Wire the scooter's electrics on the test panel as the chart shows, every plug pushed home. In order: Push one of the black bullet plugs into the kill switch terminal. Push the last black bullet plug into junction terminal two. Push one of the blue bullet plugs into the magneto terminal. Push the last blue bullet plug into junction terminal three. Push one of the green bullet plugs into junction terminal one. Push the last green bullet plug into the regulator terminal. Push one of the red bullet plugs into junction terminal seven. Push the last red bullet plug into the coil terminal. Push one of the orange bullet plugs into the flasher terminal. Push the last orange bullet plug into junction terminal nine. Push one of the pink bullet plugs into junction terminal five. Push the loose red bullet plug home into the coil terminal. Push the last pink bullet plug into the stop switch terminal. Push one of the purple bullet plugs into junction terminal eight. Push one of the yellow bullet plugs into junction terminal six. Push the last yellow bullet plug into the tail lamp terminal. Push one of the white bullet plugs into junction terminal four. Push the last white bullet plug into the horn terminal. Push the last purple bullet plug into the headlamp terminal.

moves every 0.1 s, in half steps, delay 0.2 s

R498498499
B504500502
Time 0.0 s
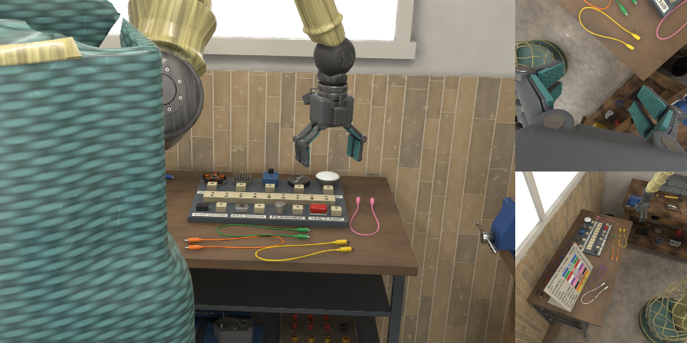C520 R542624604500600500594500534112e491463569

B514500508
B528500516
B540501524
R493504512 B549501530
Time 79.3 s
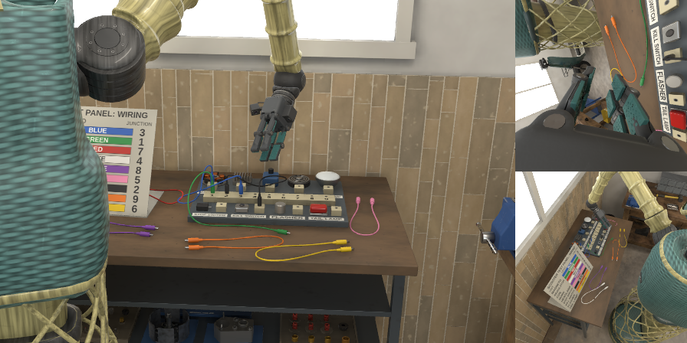C520 R509641669472564428554572543032e498498660

R495514493516482472500
R494520492522478461500
R492522491523476457500
R493524489522474458500
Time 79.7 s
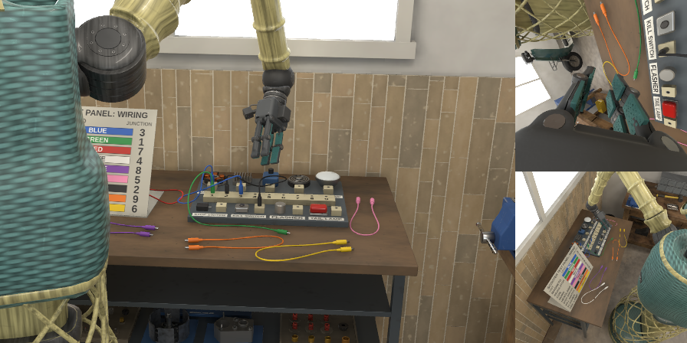C520 R509644668490573432560559554032e490494662

R496530489520472457500
R498534490519472456500e343524557
R498536490515472458500e350546554
R498536490514474462500e339570555
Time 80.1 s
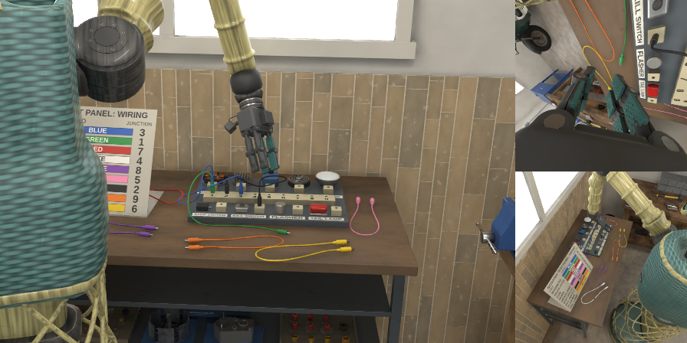C520 R508650666527579446561529573032e461491672

R499538489511476465500e330594553
R499538489509476468500e325614544
R499540489506476468500e324636533
R502546486502478473500e337648520
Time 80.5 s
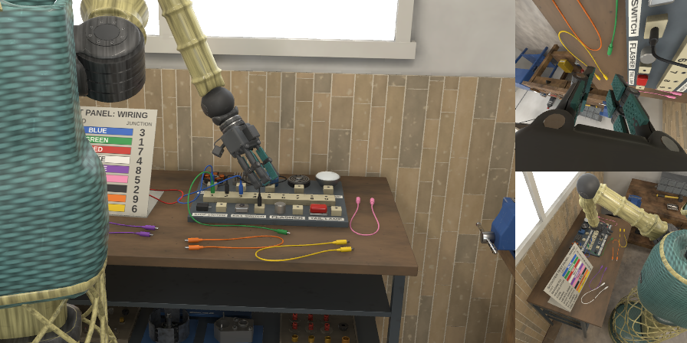C520 R508658664557572460551506586032e428505684

R504552485500478479500e359658507
R506556487498478480500e369668492
R503556487497480485500e392652483
R503552487494484492500e436614486
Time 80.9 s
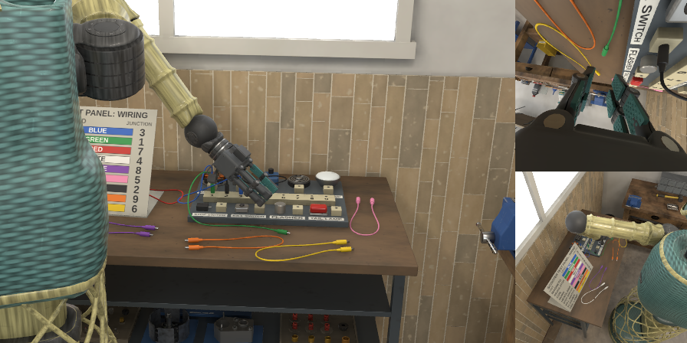C520 R509668661575560472537498593032e395535689

R505536491493490499500e469574490
R504518495e484534494
hold
hold
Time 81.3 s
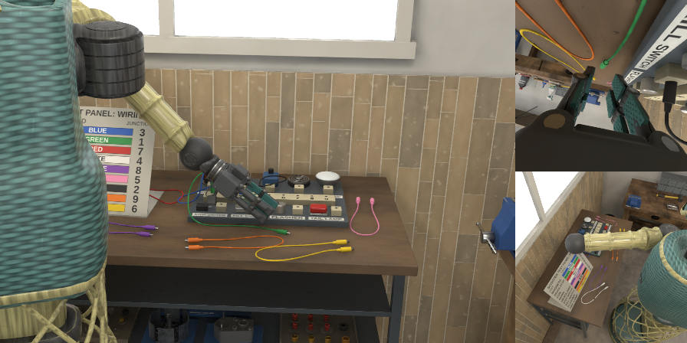C520 R510678659580556477528500596032e380560687

hold
R514508496500500500491
R530516492
R536520491500498500500
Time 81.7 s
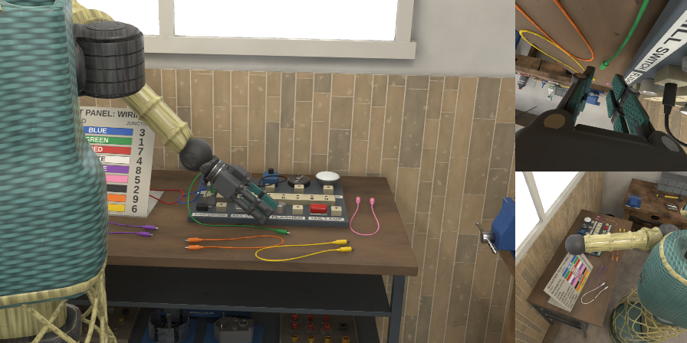C520 R510678659580556477527500596032e380561687

R532518493
R522520492
R514522496
R507520498
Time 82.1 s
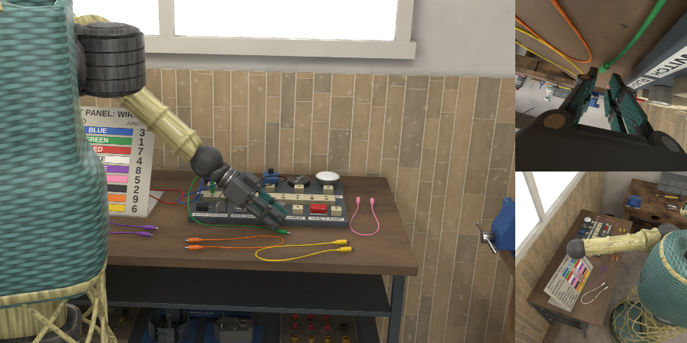C520 R517682657580556478527500596023e380572687

R503512500
hold
R498504499
hold
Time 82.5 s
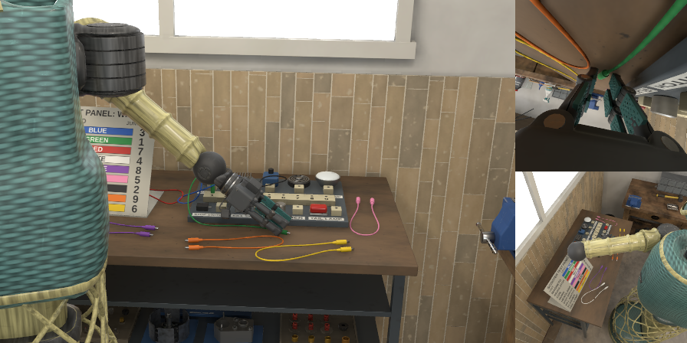C520 R519686657580556478527500596022e381577686

R500504500500500500490
R500504500500500500490
R500504500499500502490
R500502500500500503487
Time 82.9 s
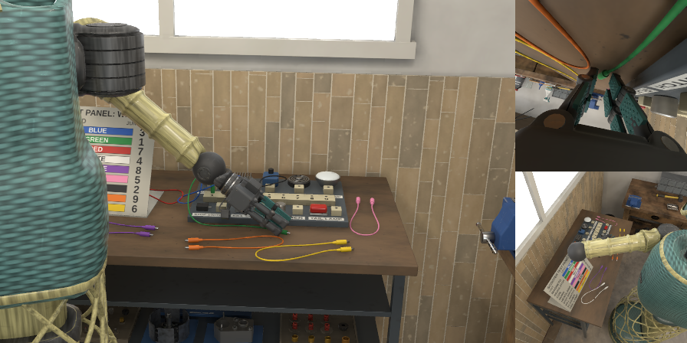C520 R518686657580555478527500596016e380578686

R500502500502500501500
hold
hold
hold
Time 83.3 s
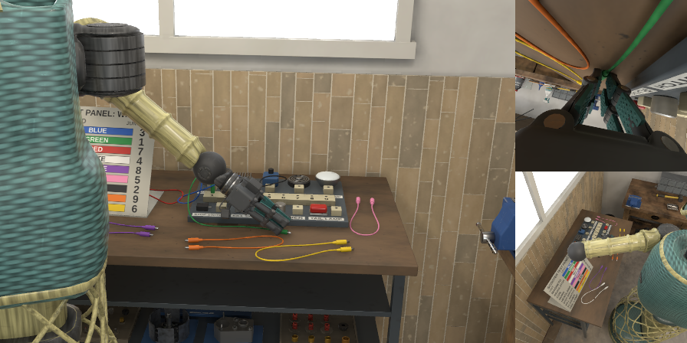C520 R519686657580556478527500596010e381578686

R498478499
R498450499
R496424505500504503500
R497410510502508504500
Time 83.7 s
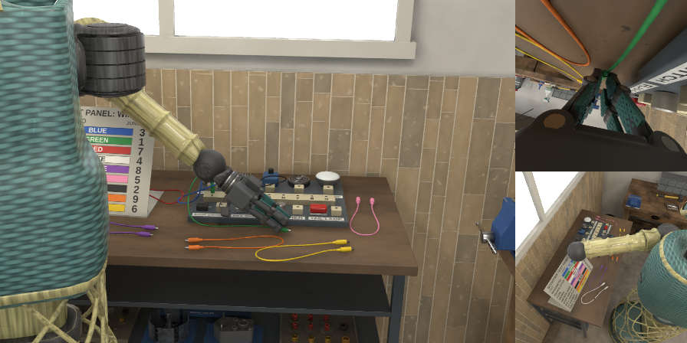C520 R519683657580556478526500596010e380577686

R496420515504510508500
R495442519505514512500
R492454522507516514500e617336507
R492458525507516514500e610354493
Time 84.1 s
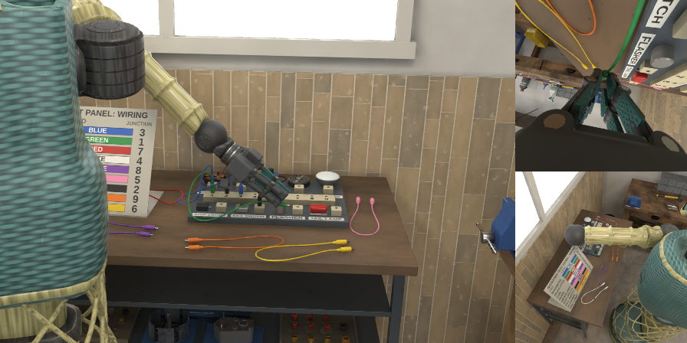C520 R517666659576560475532499595010e387551689

R490458528506516515500e606366482
R484460538509516521500
R479464550514518524500
R478468557514520527500
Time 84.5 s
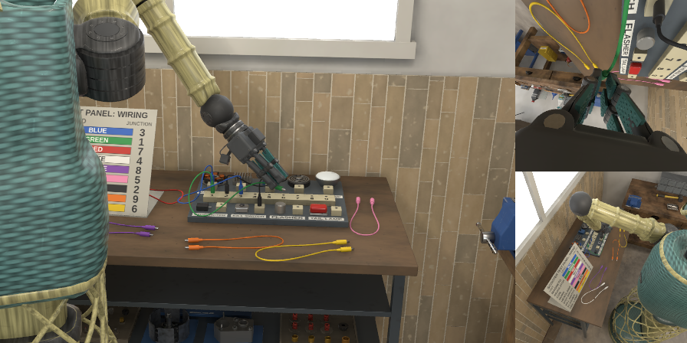C520 R515656665566569470543498590010e410518688

R476476566516520531500
R470484577520520535500
R469490581523520538500
R469494581525518542500
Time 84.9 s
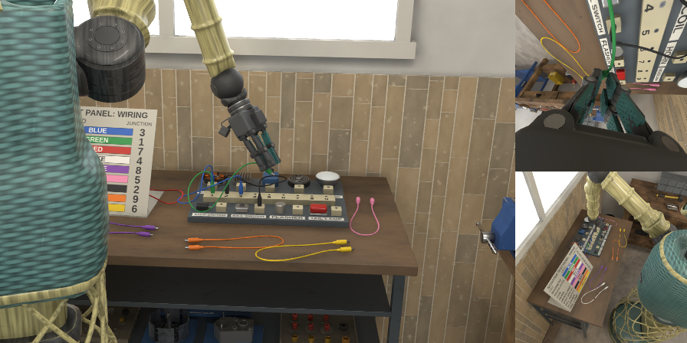C520 R510650678545584471556498583010e443491676

R470500577529516543500
R472504573531514541500
R472510571531512541500
R473520563532510540500
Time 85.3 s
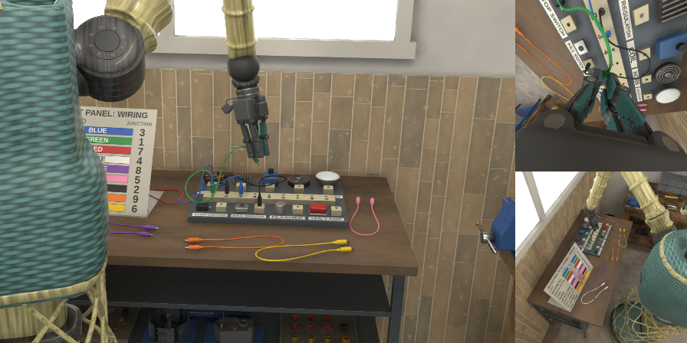C520 R504650696515598485566501575010e480483659

R479530556536510538500
R481542547537510536500
R485550537537508534500e628600438
R492552522535506530500e610602441
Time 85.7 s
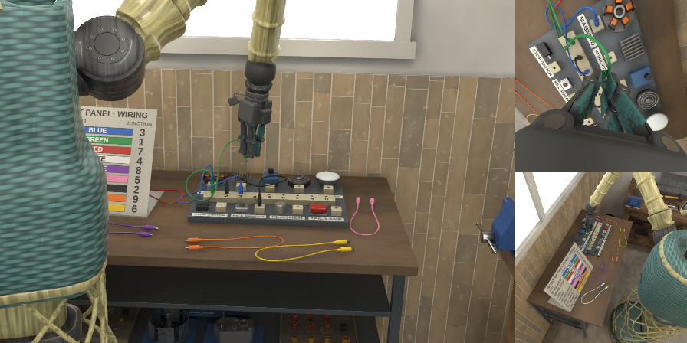C520 R498655709486599509571503571010e512493644

R495552512532506524500e601604436
R498550506529506522500e595612431
R500548500523506516500e576608441
R503546497515504510500
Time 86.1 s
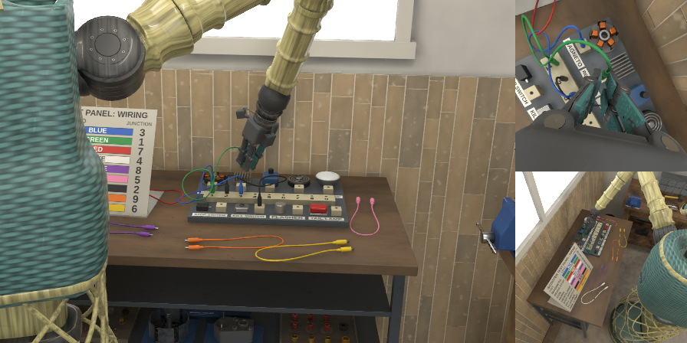C520 R496666714468589533573501568010e536514631

R501532496
R498512499
R496500499500500500500
hold
